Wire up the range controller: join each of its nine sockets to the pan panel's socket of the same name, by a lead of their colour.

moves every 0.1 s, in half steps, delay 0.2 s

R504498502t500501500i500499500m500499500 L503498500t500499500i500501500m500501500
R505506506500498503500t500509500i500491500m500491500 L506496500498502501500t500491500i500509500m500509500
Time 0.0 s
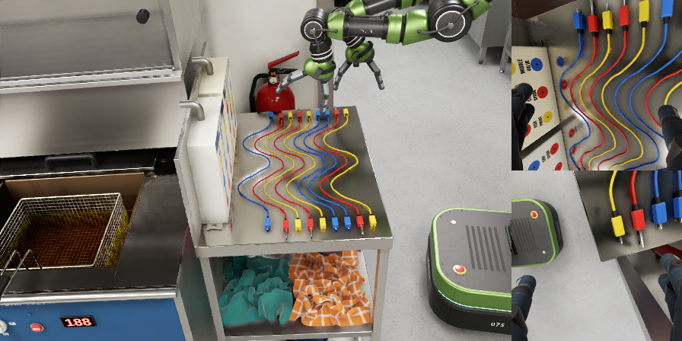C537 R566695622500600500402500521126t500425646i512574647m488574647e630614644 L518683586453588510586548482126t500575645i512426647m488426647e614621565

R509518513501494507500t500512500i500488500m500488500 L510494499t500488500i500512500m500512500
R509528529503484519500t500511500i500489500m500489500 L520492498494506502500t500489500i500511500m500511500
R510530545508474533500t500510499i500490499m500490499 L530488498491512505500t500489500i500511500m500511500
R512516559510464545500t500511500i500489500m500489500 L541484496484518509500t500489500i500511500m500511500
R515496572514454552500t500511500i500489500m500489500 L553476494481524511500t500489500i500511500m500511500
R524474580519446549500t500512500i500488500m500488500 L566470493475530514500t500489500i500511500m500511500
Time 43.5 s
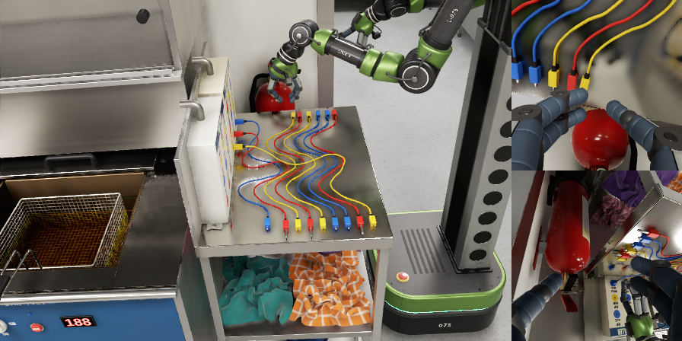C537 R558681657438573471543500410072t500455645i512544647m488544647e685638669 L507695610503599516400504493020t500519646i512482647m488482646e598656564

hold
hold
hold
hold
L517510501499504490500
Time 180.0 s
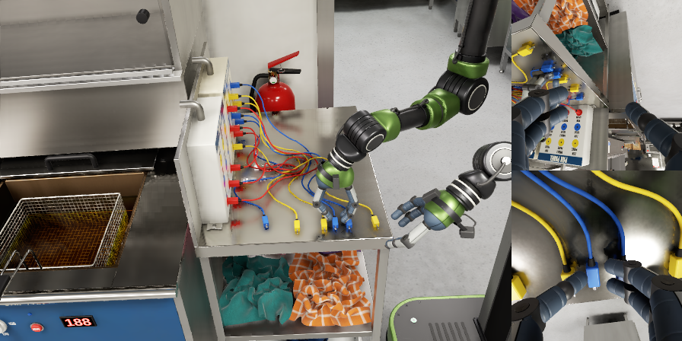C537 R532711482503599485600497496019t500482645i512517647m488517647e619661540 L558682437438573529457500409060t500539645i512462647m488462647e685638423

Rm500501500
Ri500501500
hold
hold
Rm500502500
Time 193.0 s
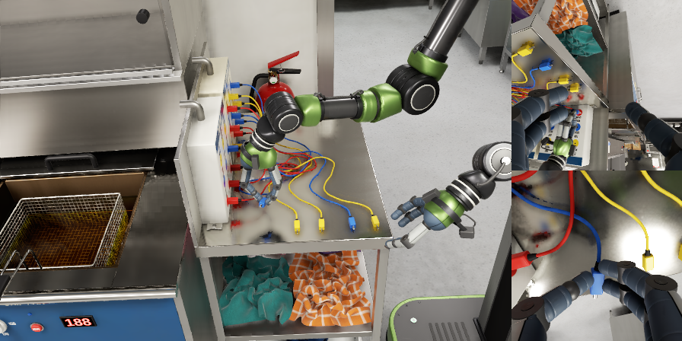C537 R487696492502598481596493473006t500488644i512510646m488512646e583650528 L558682437438573529457500410060t500539645i512462647m488462647e685637423

R507440542496582493500t500523488i500481491m500479490
R508446549496582493500t500524487i500480490m500478489
R505456557496582493500
R503468564496580493500
R498484568496580493500t500521489i500484492m500479490
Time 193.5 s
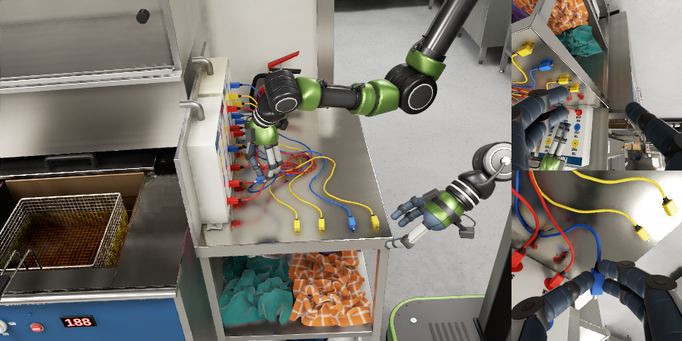C537 R488686499496598479571488430005t500489643i512510646m488512646e582650528 L558682437438573529457500410060t500539645i512462647m488462647e685637423

R491498569498580491500t500515493i500489495m500484493
R474512565498572491500
R449524560498556494500
R436528548499536496500
R434524531
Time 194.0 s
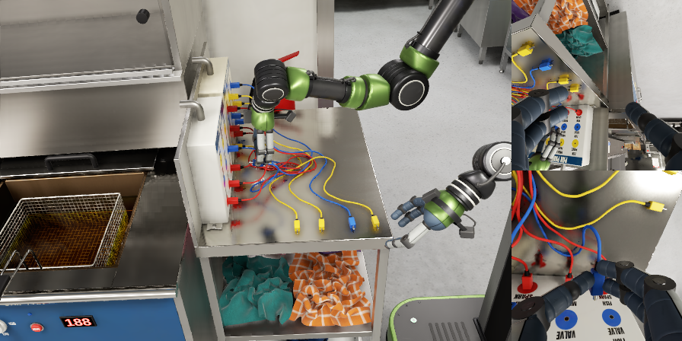C537 R486684512490597480524483404005t500489643i512509645m488512647e577648530 L558682437438573529457500410060t500539645i512462647m488462647e685637423

R451516517t500518491i500486494m500481492
R473506505t500521489i500484492m500479490
Rt500520490i500485493m500480491
Rt500516493i500489495m500483493
hold
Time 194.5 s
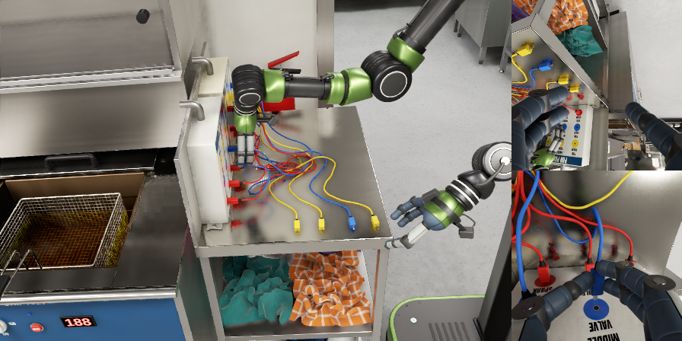C537 R475688517489598481512482402004t500490643i512508645m488513647e567641530 L557682437438573529457500409060t500539645i512462647m488462647e685637423

Rt500515493m500482492
R501500502
R496500501500498500500
R493500501502494499500
R489500499502492496500
R487500501502494496500
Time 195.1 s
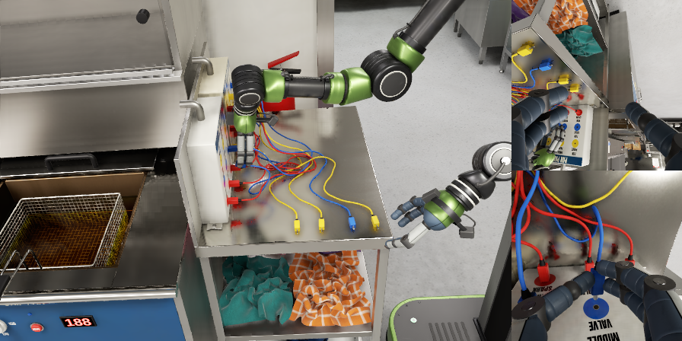C537 R475688517489598481513482402004t500490643i512508645m488513647e567641530 L558682437438573529457500410060t500539645i512462647m488462647e685637423

R486498499500496494500
R487498501
R487498501500500497500
R489498502
R489498502
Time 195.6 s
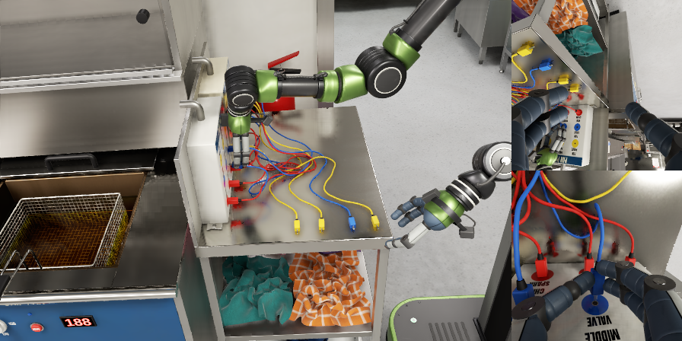C537 R472688517493598481516482403004t500490643i512508645m488513647e562637529 L558682437438573529457500409060t500539645i512462647m488462647e685637423

hold
R496498501
Rt500516492i500488495m500481491
Rt500519490i500486493m500479489
Rt500521488i500484492m500477488
